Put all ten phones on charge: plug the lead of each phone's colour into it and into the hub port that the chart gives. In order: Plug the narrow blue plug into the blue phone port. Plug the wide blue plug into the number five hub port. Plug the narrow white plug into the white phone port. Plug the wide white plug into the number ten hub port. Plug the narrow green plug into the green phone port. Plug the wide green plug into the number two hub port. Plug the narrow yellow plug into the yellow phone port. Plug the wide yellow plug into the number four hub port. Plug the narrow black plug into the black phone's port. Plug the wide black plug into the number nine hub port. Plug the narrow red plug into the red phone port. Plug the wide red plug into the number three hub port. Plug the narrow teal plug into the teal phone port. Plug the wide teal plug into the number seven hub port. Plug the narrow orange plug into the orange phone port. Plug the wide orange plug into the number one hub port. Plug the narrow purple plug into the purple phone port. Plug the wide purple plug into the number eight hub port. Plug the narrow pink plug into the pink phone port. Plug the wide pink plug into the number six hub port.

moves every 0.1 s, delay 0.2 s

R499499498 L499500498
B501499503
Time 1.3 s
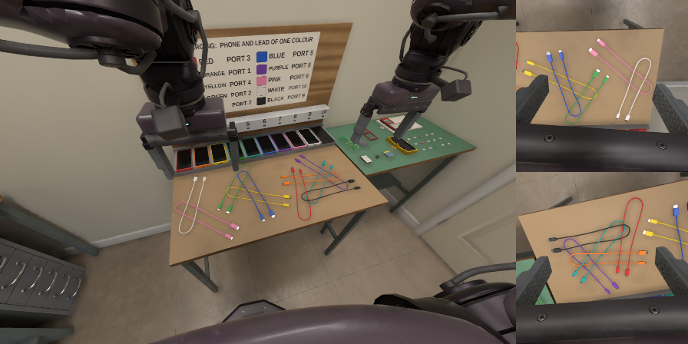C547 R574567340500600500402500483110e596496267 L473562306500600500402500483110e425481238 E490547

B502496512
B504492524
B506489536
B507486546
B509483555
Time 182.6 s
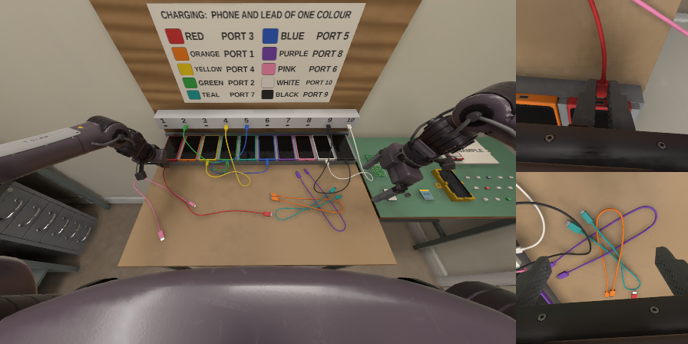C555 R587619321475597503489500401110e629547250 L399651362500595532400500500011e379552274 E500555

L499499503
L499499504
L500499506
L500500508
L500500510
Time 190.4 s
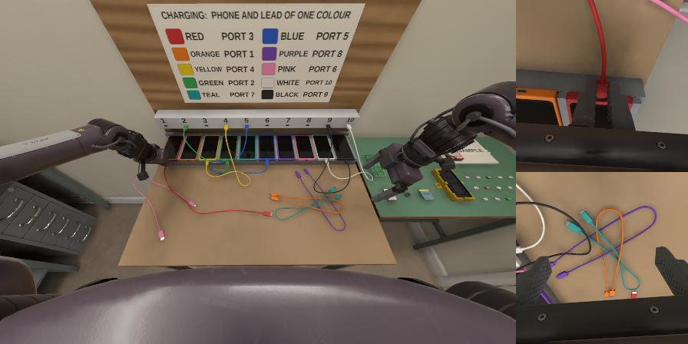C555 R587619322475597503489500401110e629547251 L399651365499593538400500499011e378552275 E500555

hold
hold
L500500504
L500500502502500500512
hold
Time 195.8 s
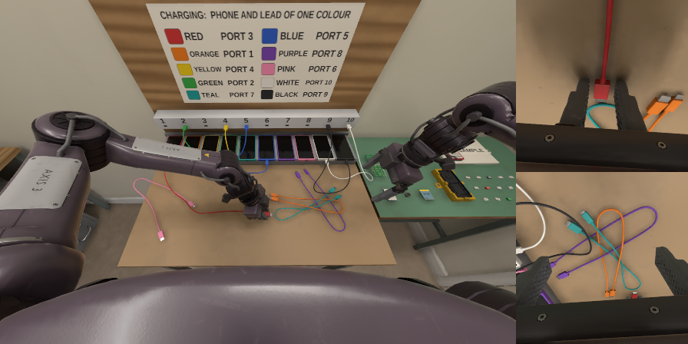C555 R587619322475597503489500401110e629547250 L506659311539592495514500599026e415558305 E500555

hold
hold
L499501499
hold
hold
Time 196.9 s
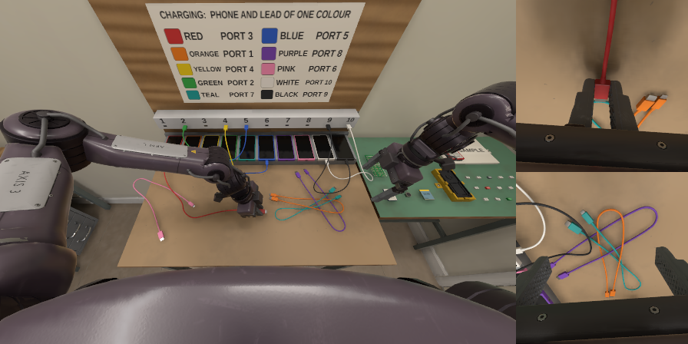C555 R587619321475597503489500401110e629546250 L500653312539592498505500600015e409555302 E500555

Re499499503 L480469526500476500500e482484489
L475469532500474500500e483485488
L469468537500472500500e482486486
Re499497502 L464468541500471500500e484487486
L460471543500469500500e487490488
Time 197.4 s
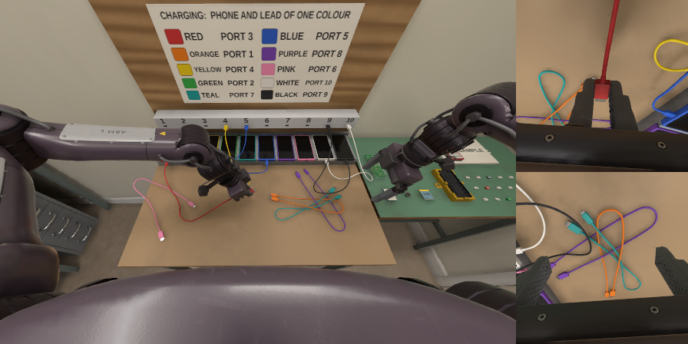C555 R587619321475597503489500401110e629547250 L489637325536592515460500592015e398548296 E500555

L457476543500467500500e490490490
L453483543500466500500e494492493
L451489542500466500500
L449495542500466500500
L450500541500466501500
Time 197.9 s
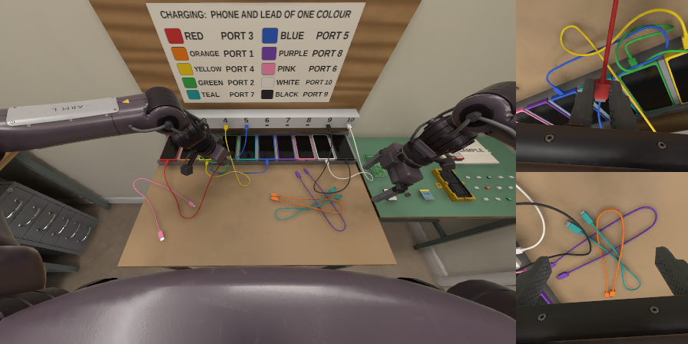C555 R587619321475597503489500401110e629546250 L465623350520592533414501551015e390541289 E500555

L457503542501471501500
L466504544501478500500e517502516
L480504544500488500500e523500519
L494504542
L500502534501500501500
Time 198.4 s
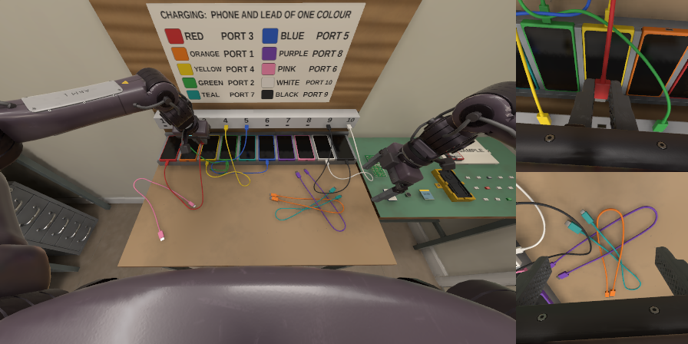C555 R587619321475597503489500401110e629546250 L442624374501592538400501500015e394543291 E500555

L501500525
L501499513
L500499503
hold
hold
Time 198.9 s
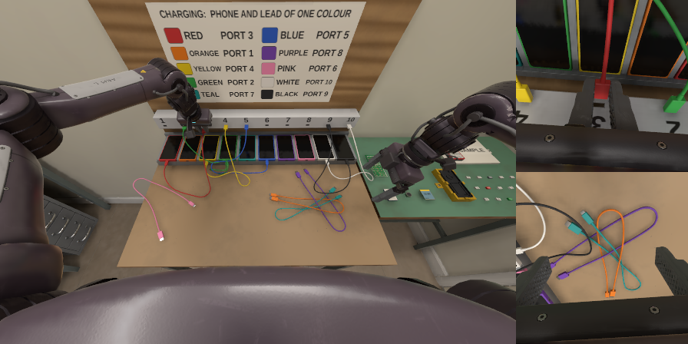C555 R587619321475597503489500401110e629546249 L442625388499592539400500499015e404543299 E500555

L500500502
L500500505
L500500505
L499500504
L499499504
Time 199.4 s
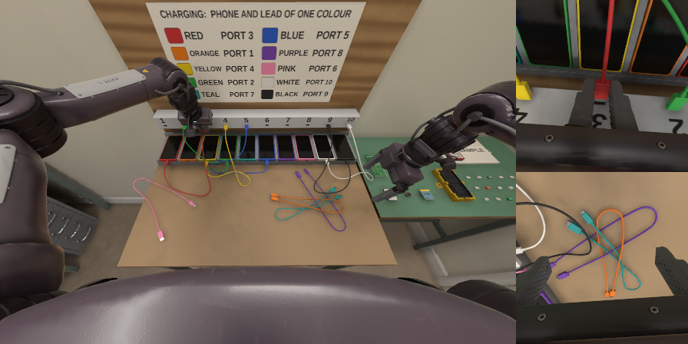C555 R587619321475597503489500401110e629546250 L442625390500592539400500499015e405544300 E500555

L499500505
L499500506
L499500508
L499500509
L499500510
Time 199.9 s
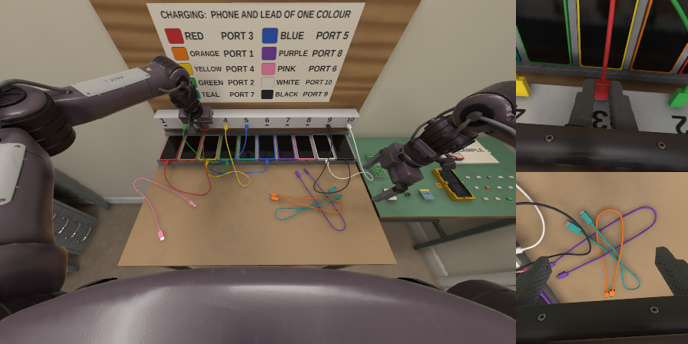C555 R587618322475597503489500401110e629546251 L442625393500593538400500499015e408544302 E500555

L499500509
hold
hold
hold
L499500504
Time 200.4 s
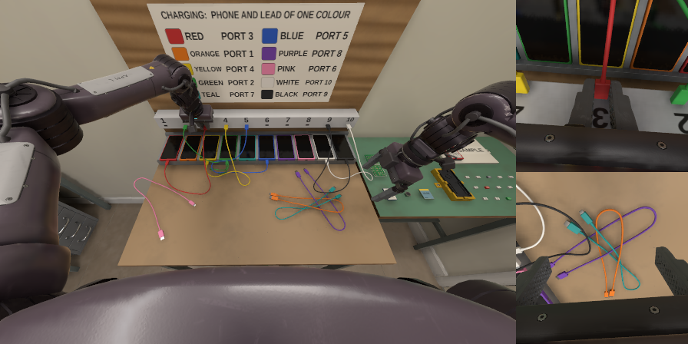C555 R587618322475597503489500401110e628546251 L442625394499593537400500499015e410545304 E500555

L499500502502500499512
hold
L499500502502500500500
hold
L499497497
L499487492
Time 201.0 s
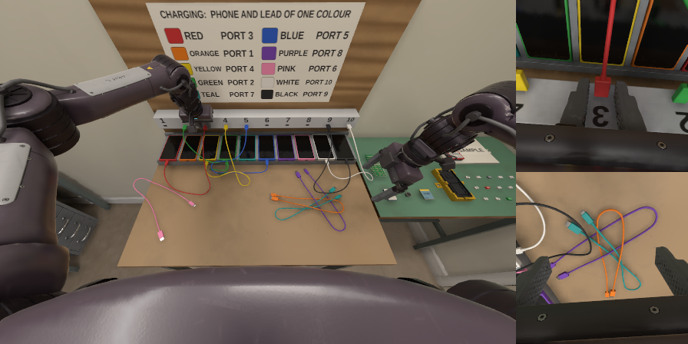C555 R587619322475597503489500401110e629545250 L442625394500592538400500499027e409545302 E500555

L499479486
L501478474e485486490
L505481464500502500500
L524488463500509500500
L543497468499517500500
